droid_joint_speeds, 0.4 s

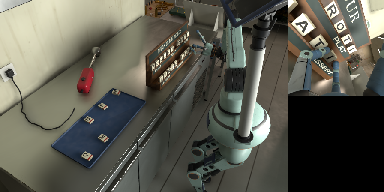R joints 83 55 107 115 91 -100, 254 -537 92, 96 -28 0, -24 -84 49, 100, tips 0 -27 146, 98 57 126, -29 17 147. Torso joints 268. Base. Camera 122 1044 971, 23 -71 -66, -95 -30 -1

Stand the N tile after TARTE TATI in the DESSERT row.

[0.03, -0.39, 0.47, -0.40, -0.11, 0.58, 0.30, 0.000, 0.000, 0.000, 0.000, 0.000, 0.000, 0.000, 0.000, 0.000, 0.000, 0.000, 0.000, 0.000]
